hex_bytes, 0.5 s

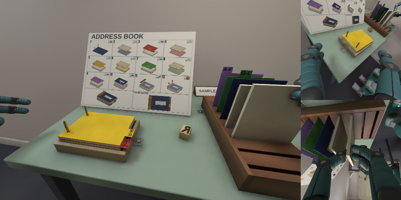R 254 78 173, -55 80 23, -25 11 -96, 0, tips 0 -9 144, 12 8 145, -12 8 146. L -284 126 198, 79 44 44, 57 -27 -77, 126, tips 0 75 145, 12 -74 147, -12 -74 147. Base. Head 6 27. Camera 232, 0 45 89, 100 0 0

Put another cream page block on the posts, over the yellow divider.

5D483A65F61E6CC9C8FFF800800800800800800800800800800800800800800800000800800800800800800800800800800800800800800
